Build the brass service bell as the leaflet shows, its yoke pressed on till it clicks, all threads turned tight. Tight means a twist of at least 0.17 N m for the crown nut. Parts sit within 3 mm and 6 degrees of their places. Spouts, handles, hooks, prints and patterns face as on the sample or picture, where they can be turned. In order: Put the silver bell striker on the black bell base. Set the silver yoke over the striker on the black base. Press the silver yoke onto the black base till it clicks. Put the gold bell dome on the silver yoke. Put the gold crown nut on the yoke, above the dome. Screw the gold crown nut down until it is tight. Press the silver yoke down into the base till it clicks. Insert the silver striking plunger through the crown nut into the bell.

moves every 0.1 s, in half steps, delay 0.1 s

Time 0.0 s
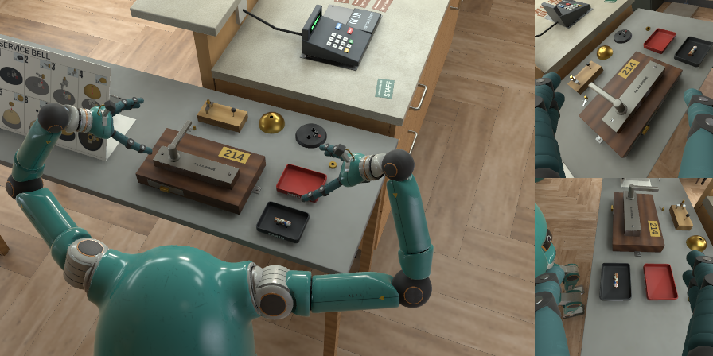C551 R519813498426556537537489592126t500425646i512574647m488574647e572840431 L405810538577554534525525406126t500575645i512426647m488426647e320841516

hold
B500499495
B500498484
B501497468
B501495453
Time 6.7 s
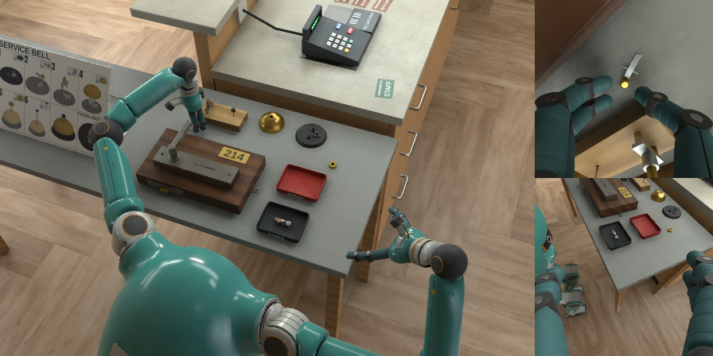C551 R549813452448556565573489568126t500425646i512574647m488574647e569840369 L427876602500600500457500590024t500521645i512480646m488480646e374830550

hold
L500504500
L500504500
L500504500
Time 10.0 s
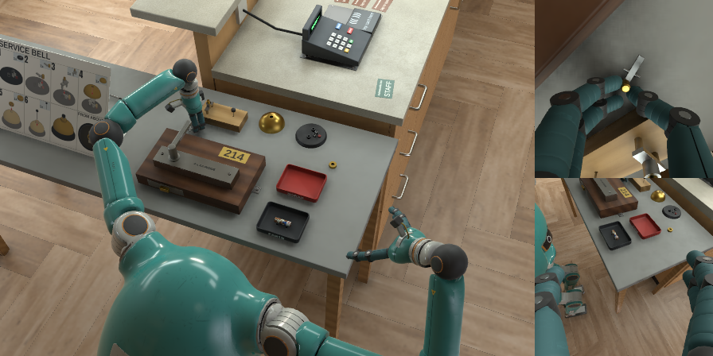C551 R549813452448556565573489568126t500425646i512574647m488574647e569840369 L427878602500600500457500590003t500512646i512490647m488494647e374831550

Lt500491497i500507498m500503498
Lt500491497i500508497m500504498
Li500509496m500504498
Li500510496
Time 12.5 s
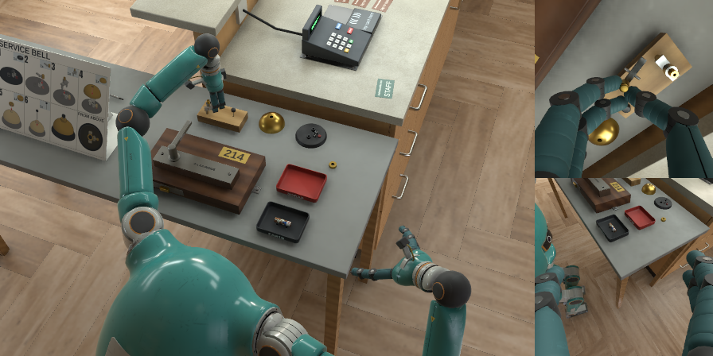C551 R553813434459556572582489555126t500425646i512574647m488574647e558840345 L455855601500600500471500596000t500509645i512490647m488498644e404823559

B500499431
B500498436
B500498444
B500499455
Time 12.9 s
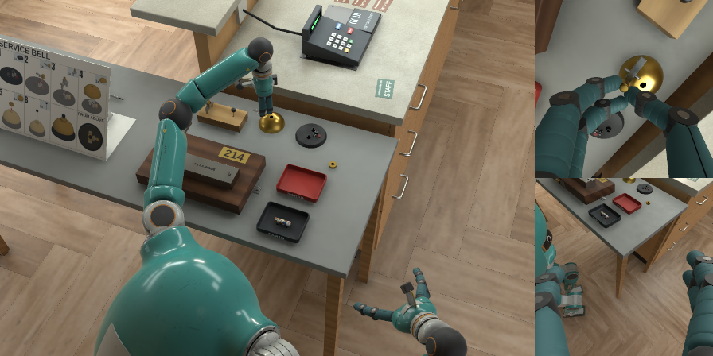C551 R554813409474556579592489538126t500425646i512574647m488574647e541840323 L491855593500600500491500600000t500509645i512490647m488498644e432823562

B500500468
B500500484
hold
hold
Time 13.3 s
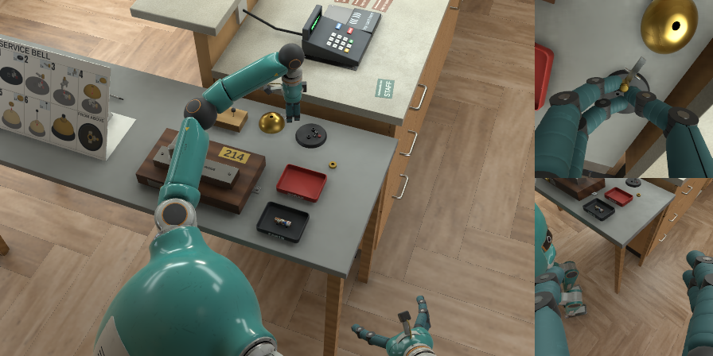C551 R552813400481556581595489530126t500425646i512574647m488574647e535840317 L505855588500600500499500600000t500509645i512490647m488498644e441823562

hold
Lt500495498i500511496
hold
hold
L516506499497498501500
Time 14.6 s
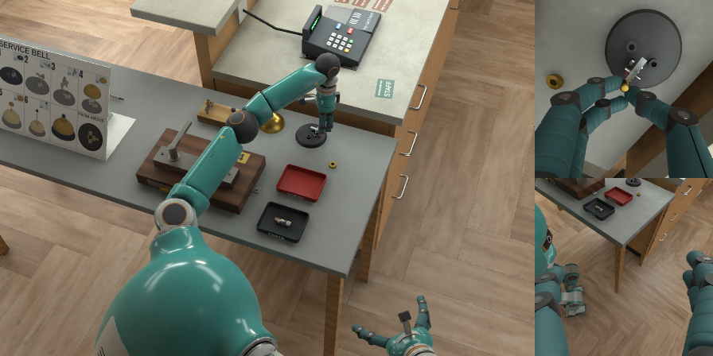C551 R553814400481556581595489530126t500425646i512574647m488574647e535840317 L529869586496600492490508599000t500509645i512490647m488498644e470828551

L499504502
hold
hold
hold
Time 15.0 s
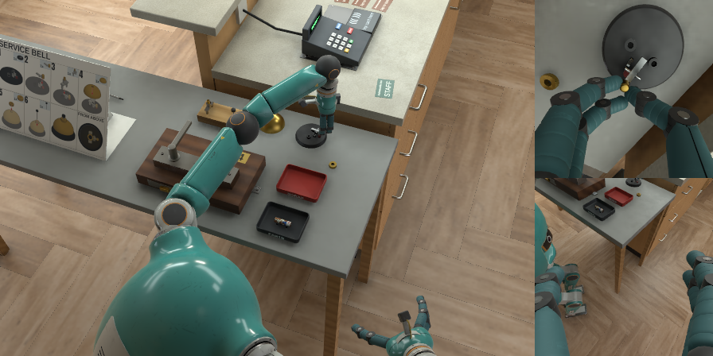C551 R552813400481556581595489530126t500425646i512574647m488574647e535840317 L529870587496600492490508599000t500509645i512490647m488498644e470828551

L497502501498500499500
L495504502496500500500
L493506501
L494506499496502500500
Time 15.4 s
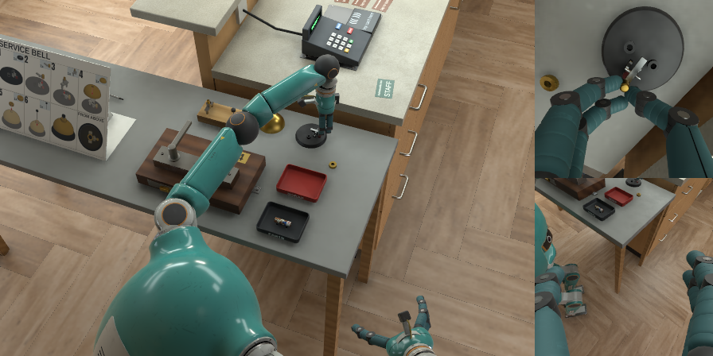C551 R552813400481556581595489530126t500425646i512574647m488574647e535840317 L528870587497599490490510599000t500509645i512490647m488498644e470829552

L496504500
L497504501
L500504500
L500504500
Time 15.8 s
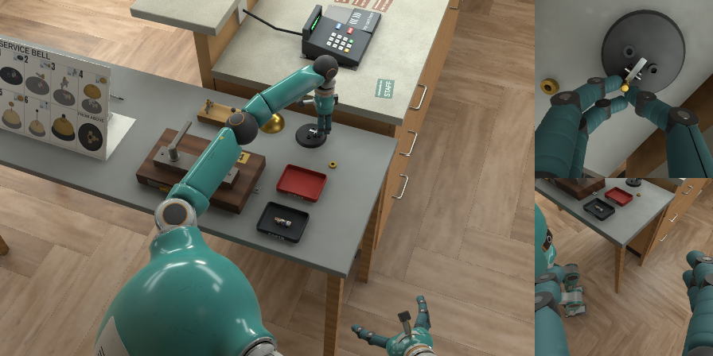C551 R552813400481556581595489530126t500425646i512574647m488574647e535840317 L527871587497599489491511599000t500509645i512490647m488498644e469829552

L500504500
L500506500
hold
L500504500i500511495
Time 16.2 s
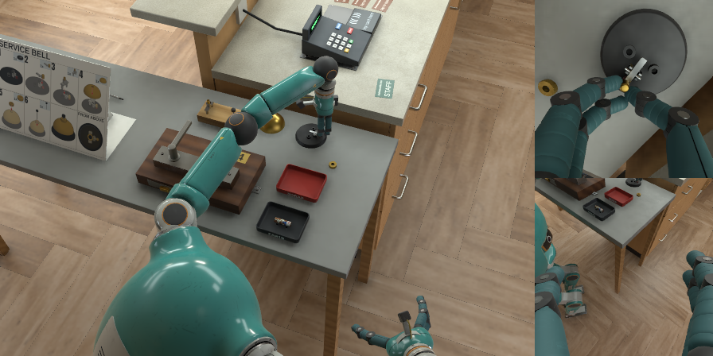C551 R552813400481556581595489530126t500425646i512574647m488574647e535840317 L527872587496599489491511599000t500509645i512490647m488498644e469830552

L500504500
L500504500
L500502500
hold
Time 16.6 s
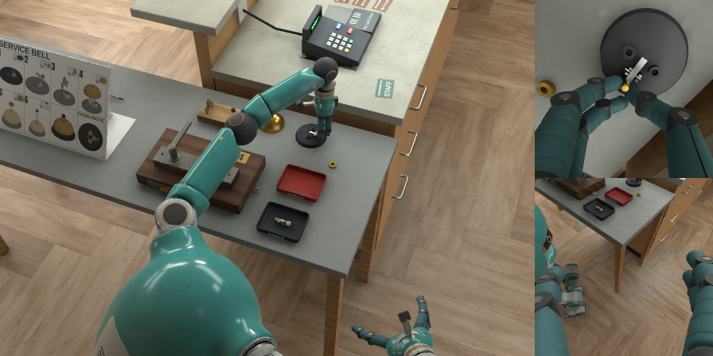C551 R552813400481556581595489530126t500425646i512574647m488574647e535840317 L527873587496599489491511599000t500509645i512491647m488498644e469830553

hold
L500500500500502500500t500497499i500506497
L500500500500504500500t500499500i500501500m500501500
L500500500500500500500t500501500i500499500m500498500
L500498500t500503500i500498500m500497500
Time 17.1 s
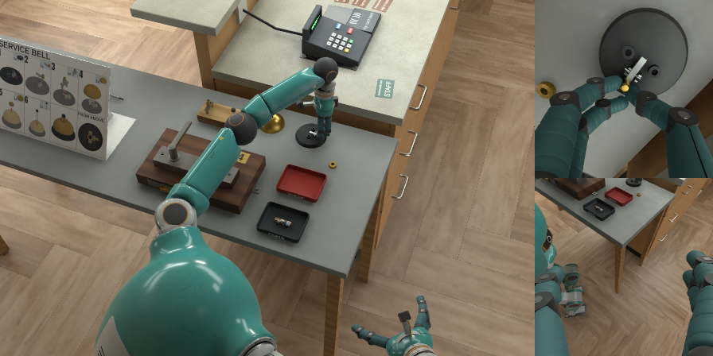C551 R552813400481556581595489530126t500425646i512574647m488574647e535840317 L527873587496599489491511599001t500511646i512489648m488497644e469830553

L500492500500498500500t500504499i500497499m500495500
L500482500t500507500i500493499m500490501
L497464501t500515500i500486500m500481502
L488452503t500521500i500479500m500475502
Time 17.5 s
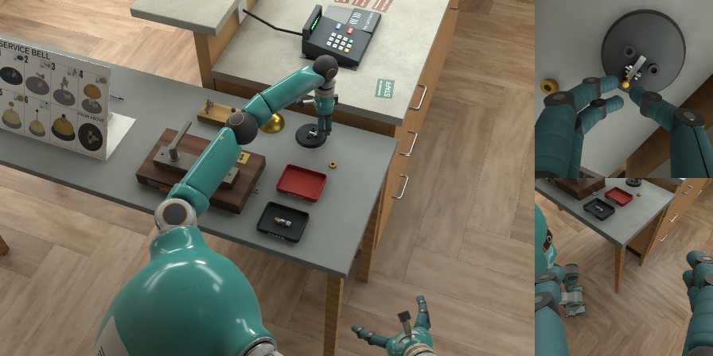C551 R552813400481556581595489530126t500425646i512574647m488574647e535840317 L527869587497599488491511599017t500519645i512482647m488487645e470828552

L450456516503508499500t500517500m500478502
L408466531504516497500
L384476538504518497500
L383482537504518497500i500498500
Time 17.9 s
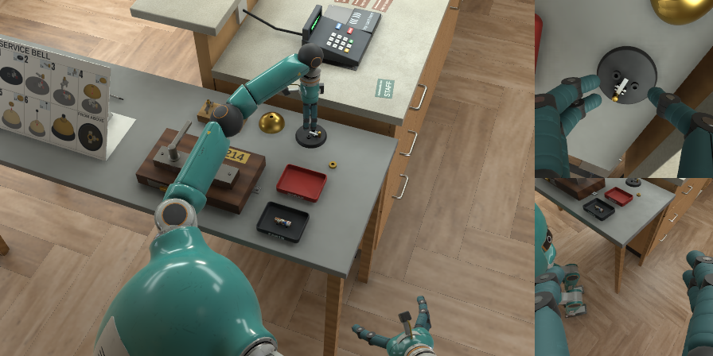C551 R552813400481556581595489530126t500425646i512574647m488574647e535840317 L510861593497600491500509600052t500535645i512466647m488466647e452825559

L385484536504518497500
L385486536504518497500
L383488537503518499500
L384488538503518499500
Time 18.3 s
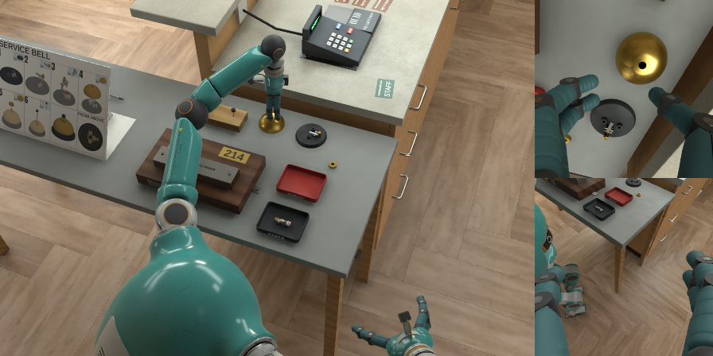C551 R552813400481556581595489530126t500425646i512574647m488574647e535840317 L485858601498600495514506599053t500536645i512465647m488466647e429825563

L384490538503518499500
L384492538504516497500
L384494538505516498500
L384496538504518500500
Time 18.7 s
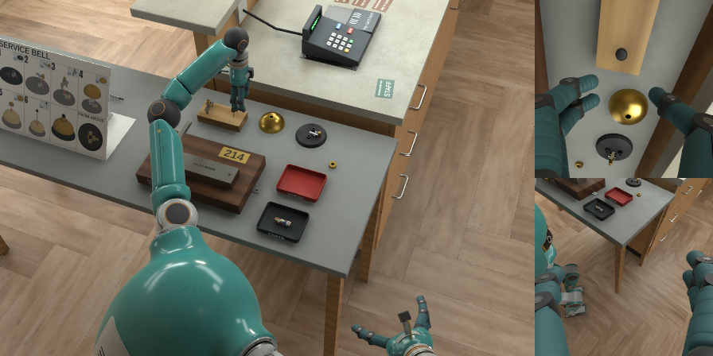C551 R552813400481556581595489530126t500425646i512574647m488574647e535840317 L460856609499600498527502596053t500536645i512465647m488466647e411823561

L391502534504518500500
L403510531504516500500
L442514519
L481514507500502500500
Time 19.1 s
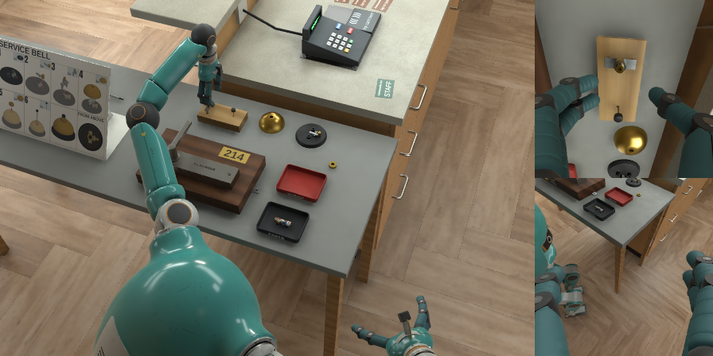C551 R552813400481556581595489530126t500425646i512574647m488574647e535840317 L440857615500600500537500593053t500536645i512465647m488466647e400822557

L500510500
hold
hold
hold
L498506499
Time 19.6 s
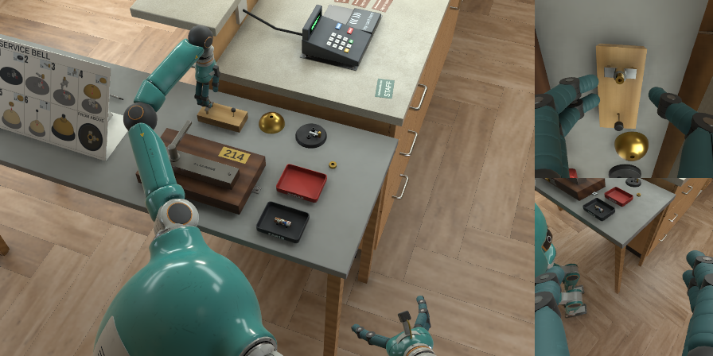C551 R552813400481556581595489530126t500425646i512574647m488574647e535840317 L440859615500600500537500593053t500536645i512465647m488466647e399822557

L496512500
L489522499
L490532497500498500500
L494534499
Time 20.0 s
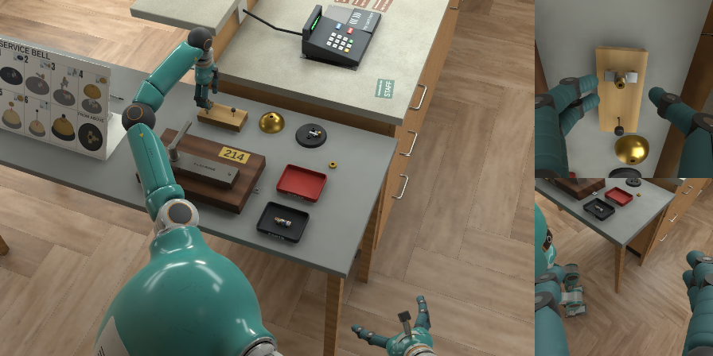C551 R552813400481556581595489530126t500425646i512574647m488574647e535840317 L438862615500600500537500593053t500536645i512465647m488466647e396821556

L498530499
L498522499
L500512500
L500506500
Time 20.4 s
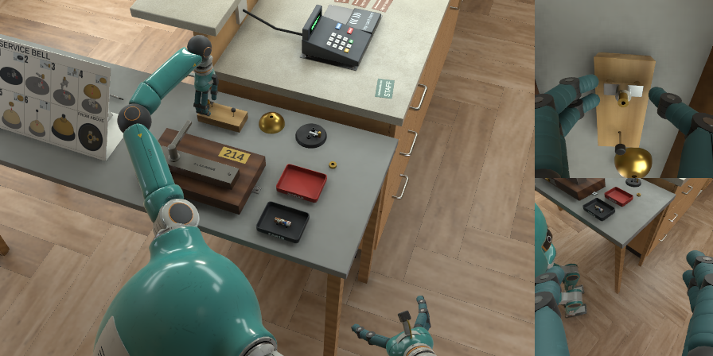C551 R552813400481556581595489530126t500425646i512574647m488574647e535840317 L438868615500600500536500593053t500536645i512465647m488466647e395821555

hold
L500500500
hold
Lt500496500i500504500m500505500
Lt500495500i500505500
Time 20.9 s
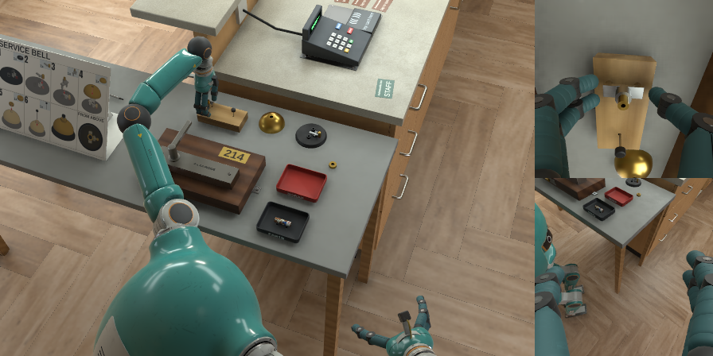C551 R552813400481556581595489530126t500425646i512574647m488574647e535840317 L438868615500600500536500593052t500535645i512466647m488466647e395821555

Lt500495500i500505500m500506500
Lt500495500i500505500m500506500
Lt500495500i500505500m500506500
Lt500495500i500505500m500506500
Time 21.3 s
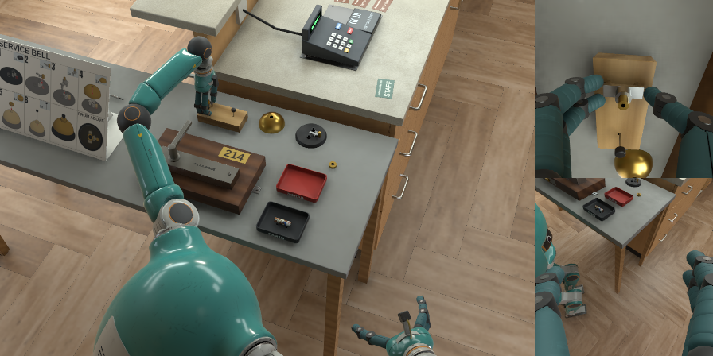C551 R552813400481556581595489530126t500425646i512574647m488574647e535840317 L438868615500600500536500593039t500529646i512472647m488475647e395821555

Lt500501500i500501500m500506500
Lt500501500m500506500
Lm500506500
Lm500506500
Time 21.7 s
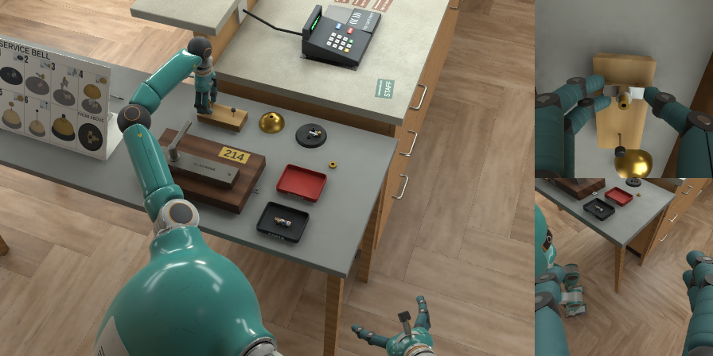C551 R552813400481556581595489530126t500425646i512574647m488574647e535840317 L438868615500600500536500593037t500530646i512472647m488480647e395821555

Lm500506500
Lm500506500
Lm500507499
Lm500507499
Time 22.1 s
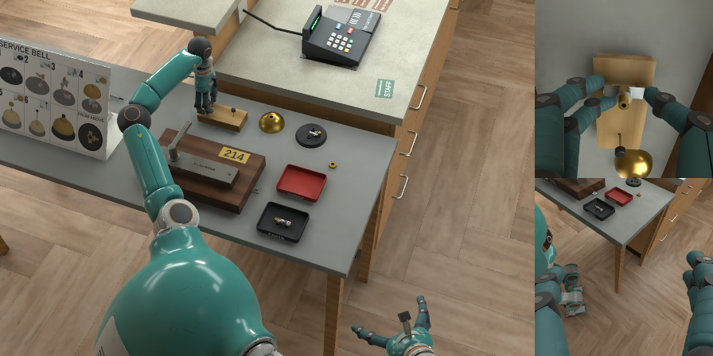C551 R552813400481556581595489530126t500425646i512574647m488574647e535840317 L438868615500600500536500593034t500530646i512472647m488487647e395821555

Lm500506500
Lm500505500
Lm500506500
Lt500495499i500504499m500502499
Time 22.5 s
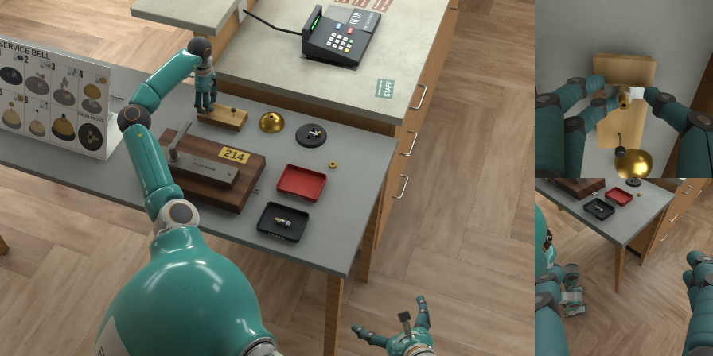C551 R552813400481556581595489530126t500425646i512574647m488574647e535840317 L438868615500600500536500593031t500530646i512472647m488493647e395821555

Lt500492498i500507498m500502498
hold
Lt500493498i500508498m500502499
L500492500m500501500
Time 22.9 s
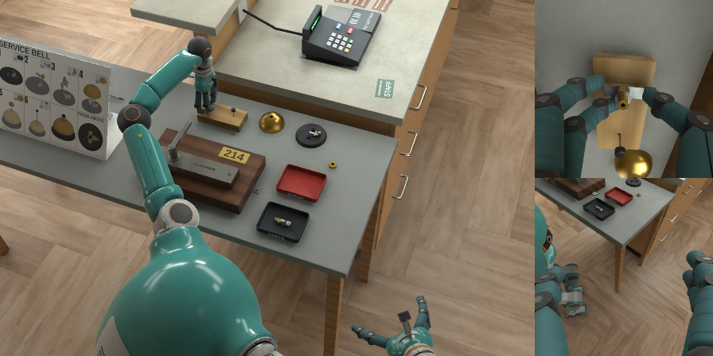C551 R552813400481556581595489530126t500425646i512574647m488574647e535840317 L438868615500600500536500593027t500527645i512472647m488495646e395821555

L500482500
L508464497t500494499
L521448492500502500500
L554450484t500495499i500507499
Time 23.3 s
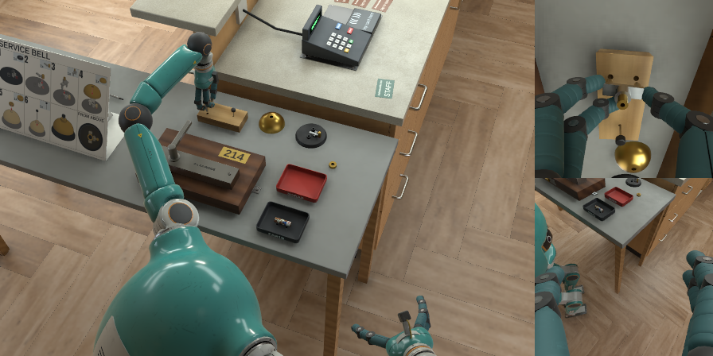C551 R552813400481556581595489530126t500425646i512574647m488574647e535840317 L440861614500600500537500593027t500527645i512472647m488495646e397821556

L588460473500504500500t500494499i500508499
L609474468t500493498i500509498m500501499
L612484465500504500500t500492498i500510498m500502499e565500518
L612490465t500491498i500511497e570498516
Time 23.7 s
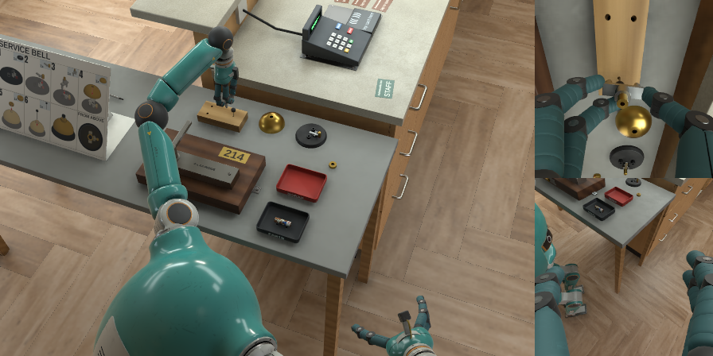C551 R552814400481556581595489530126t500425646i512574647m488574647e535840317 L461855608500600500539500592026t500527645i512472647m488495645e410823561

L612492465500504500500
L611500467500504500500t500493499i500510498m500501500
L613502468t500496499i500508498m500498501
L611506467500504500500t500497499
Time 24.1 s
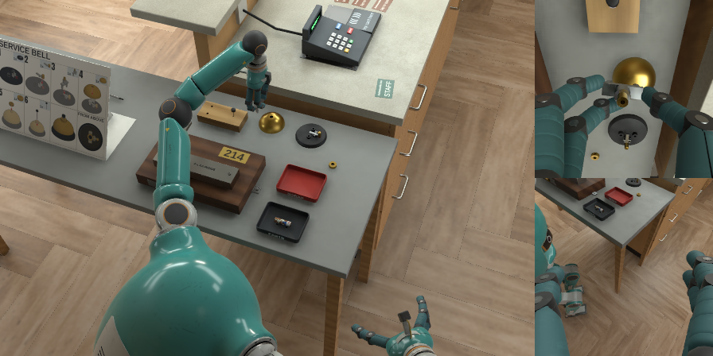C551 R552813400481556581595489530126t500425646i512574647m488574647e535840317 L486854600500600500541500591026t500527646i512472647m488495646e428823563

L609512466m500498501
L609518466501504498500i500507498
L607524467i500506499
L593538473500504500500
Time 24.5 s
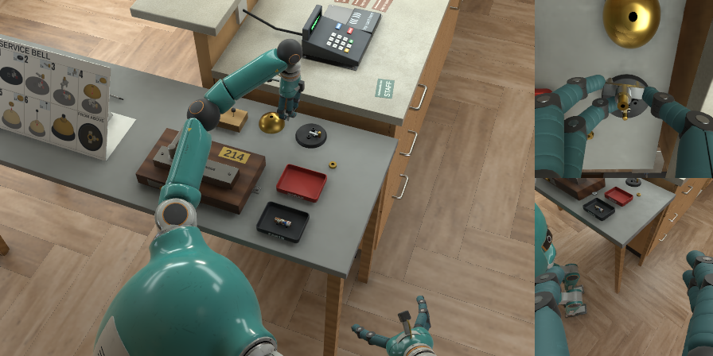C551 R552813400481556581595489530126t500425646i512574647m488574647e535840317 L510858593500600500544500590028t500528646i512472647m488494646e448825561

L572550479
L539542488
L511524496
hold
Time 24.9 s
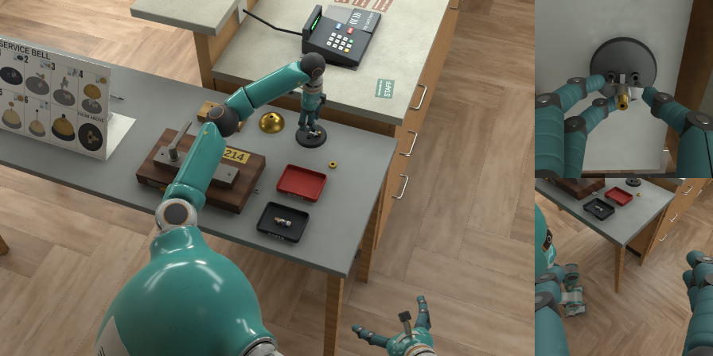C551 R552813400481556581595489530126t500425646i512574647m488574647e535840317 L520867590499600500545500589028t500528645i512472647m488494647e455829559

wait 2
L500500500
hold
L500504500498500499500
L500506500496498500500
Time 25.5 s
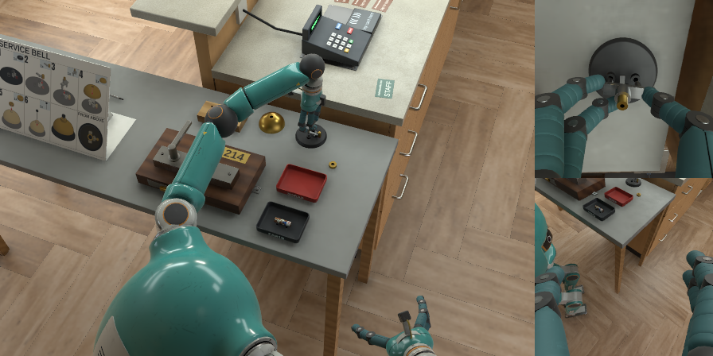C551 R552813400481556581595489530126t500425646i512574647m488574647e535840317 L519867590500600500545500589028t500528645i512472647m488494647e455829559

L499508502496496500500
L500508500496498500500
L500506500
L500504500
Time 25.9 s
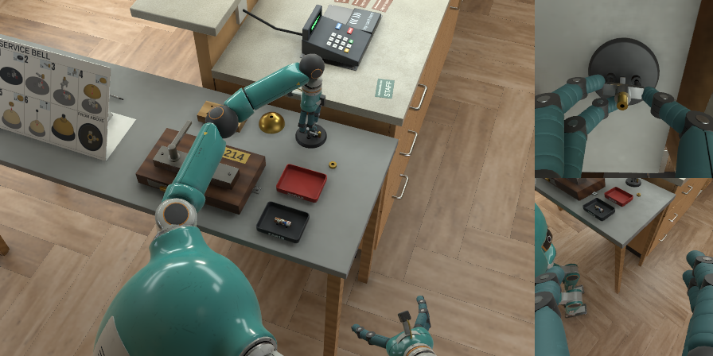C551 R552813400481556581595489530126t500425646i512574647m488574647e535840317 L519869590500600497543503590028t500528645i512472647m488494647e455830559

L500506500
L500506500
L500506500
L500506500500498500500m500502499
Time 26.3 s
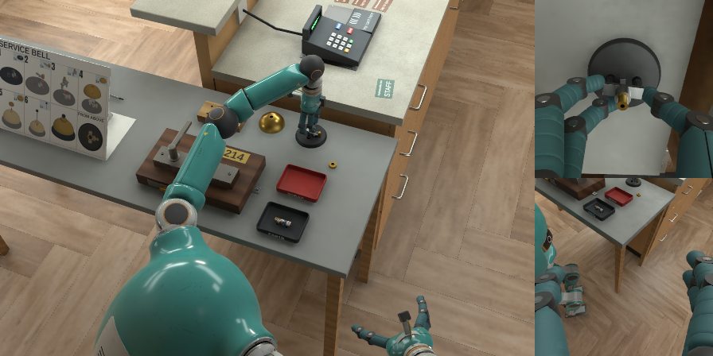C551 R552813400481556581595489530126t500425646i512574647m488574647e535840317 L519870590500600497543503590028t500528645i512472647m488494647e455830559

L500500500500500500500
Lt500495499
hold
Lm500501499
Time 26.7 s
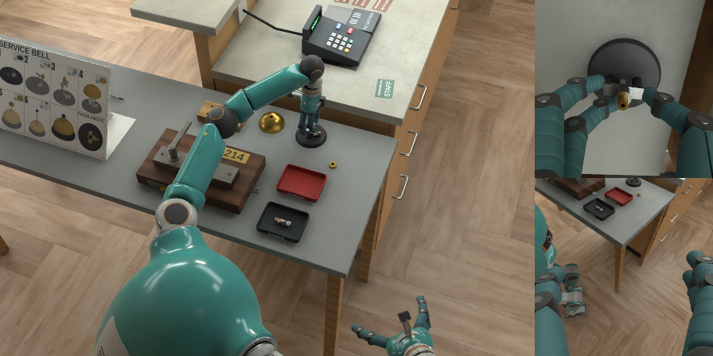C551 R552813400481556581595489530126t500425646i512574647m488574647e535840317 L519870590500600497543503590027t500528645i512472647m488495646e455830559

Li500507498
hold
Lt500496499
L500494500i500506499
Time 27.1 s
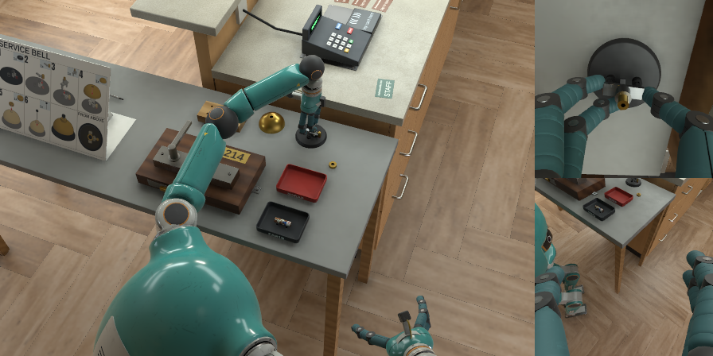C551 R552813400481556581595489530126t500425646i512574647m488574647e535840317 L519870590500600497543503590027t500528645i512472647m488495645e455830559

L500486500
L500486500
hold
hold
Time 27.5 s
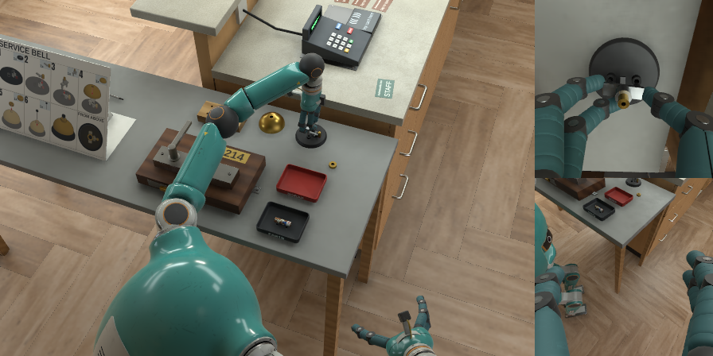C551 R552813400481556581595489530126t500425646i512574647m488574647e535840317 L519868590500600497543503590027t500528645i512472647m488496645e456829559

hold
L501502498503496504500
L502504496509490509500
L504506497510490507500
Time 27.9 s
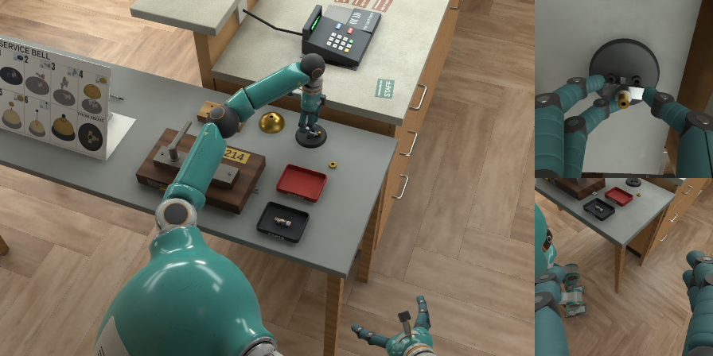C551 R552813400481556581595489530126t500425646i512574647m488574647e535840317 L519868590497600500540502592027t500528645i512472647m488496645e457829559

hold
L500504500
L500506500
L500506500
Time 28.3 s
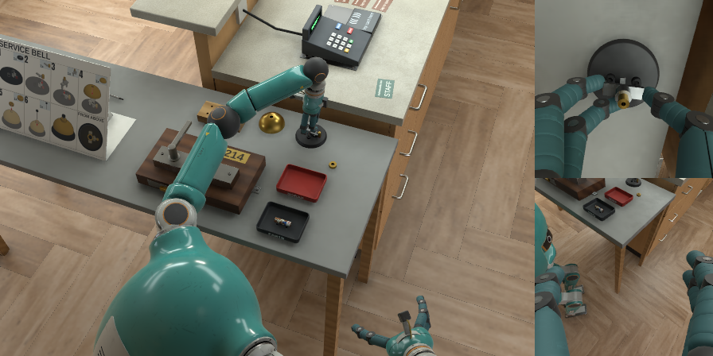C551 R552813400481556581595489530126t500425646i512574647m488574647e535840317 L520870590496600502538500592027t500528645i512472647m488496645e457830559

L500506500
L498506499
L498506499
L500504500
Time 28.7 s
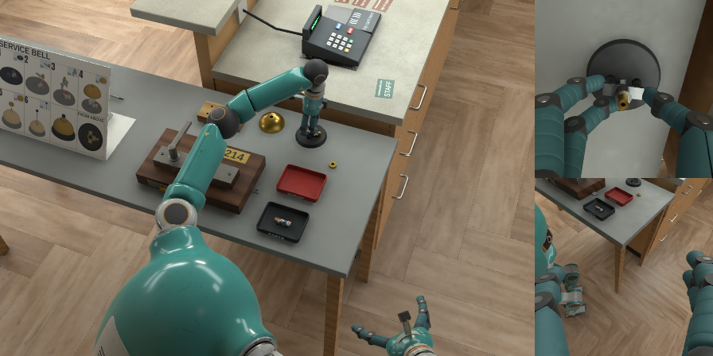C551 R552813400481556581595489530126t500425646i512574647m488574647e535840317 L520871590496600502538500592027t500528645i512472647m488496645e456830559

hold
hold
hold
L500500500500502500500t500498499i500503499
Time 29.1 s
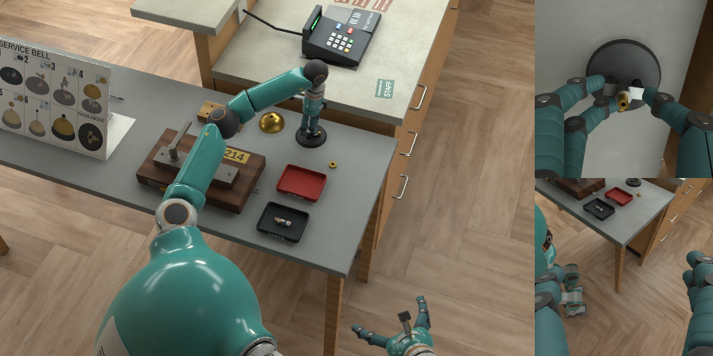C551 R552813400481556581595489530126t500425646i512574647m488574647e535840317 L520871590496600502538500592027t500528645i512472647m488496645e456830559

Lt500501500i500499500
L500496500t500502500i500498500m500498500
L500490500500498500500t500503500i500497500m500496500
L500478500497498501500t500504500i500496500m500495500
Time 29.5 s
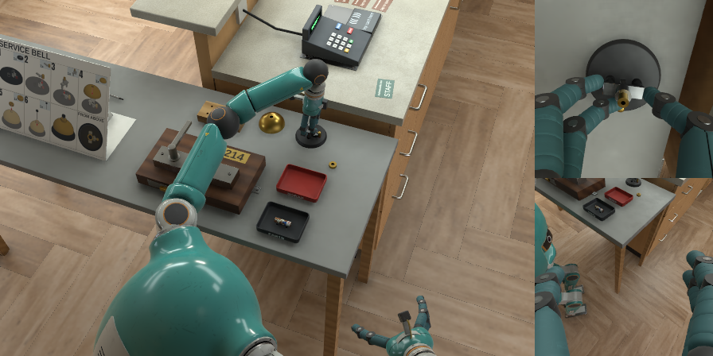C551 R552813400481556581595489530126t500425646i512574647m488574647e535840317 L520870590496600502539500592031t500530645i512470647m488494645e456830559

L499468497t500508500i500492500m500485501
L497456492493498501500t500515500i500485500m500469502
L493450483488498503500t500522500i500479500m500462501e511466485
L489454472486500502500t500520500i500480499m500467500e498462490
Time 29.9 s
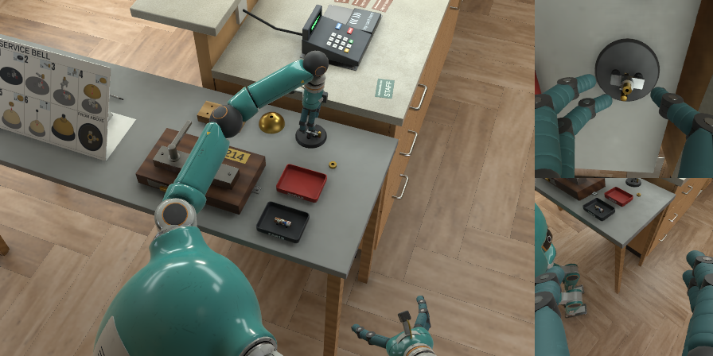C551 R552813400481556581595489530126t500425646i512574647m488574647e535840317 L519861588495600496537506593067t500545646i512456647m488467647e459825557

L484462464486500502500t500511499i500489499e482466496
L480480457486500502500t500502500i500498500e471478504
L480496457488500501500t500499500i500501500e464488510
L487508472490500502500e475498506
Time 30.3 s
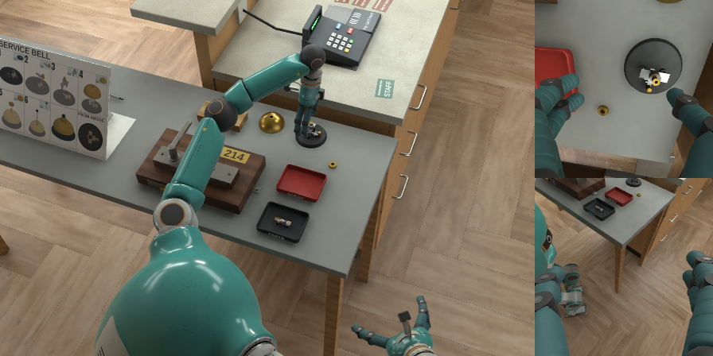C551 R552814400481556581595489530126t500425646i512574647m488574647e535840317 L515856579494599486537515592091t500555645i512446647m488448647e454819557

L494512488e492500503
L501510498e496502500
hold
hold
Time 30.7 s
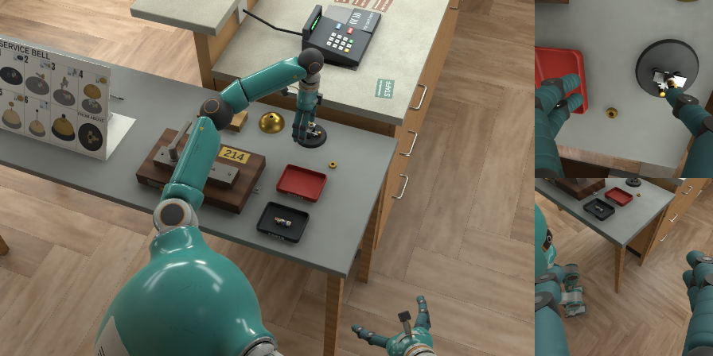C551 R552813400481556581595489530126t500425646i512574647m488574647e535840317 L514858577493598484537517591091t500555646i512446647m488447646e452819558

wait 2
L498504499
L498506499
L497506501
L497506501
